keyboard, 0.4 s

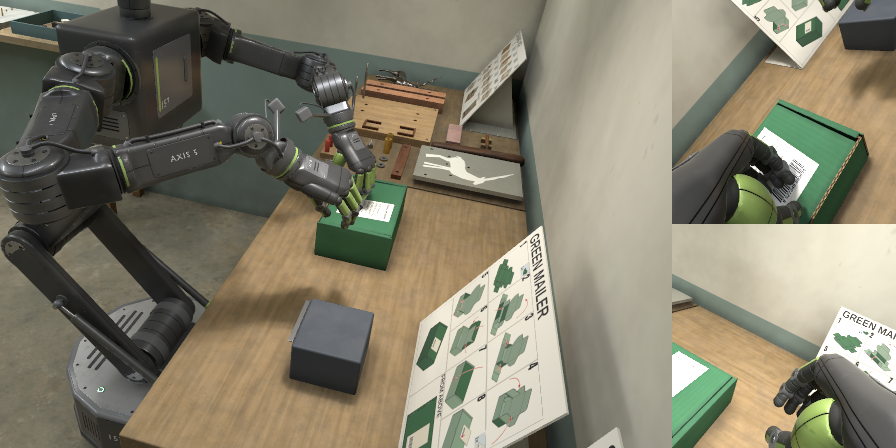R 51 503 830, 24 93 29, 97 -21 -14, 20, tips 15 29 124, 21 64 125, 4 65 125, -12 65 121, -28 67 109. L 78 585 1038, -11 99 2, -77 -9 63, 20, tips 15 -31 124, 21 -63 126, 4 -68 128, -12 -63 122, -27 -65 109. Base. Camera 1507, 5 54 84, 99 -10 0

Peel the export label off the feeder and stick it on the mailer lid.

L> a8 s16 x3 middle 0 3 -2
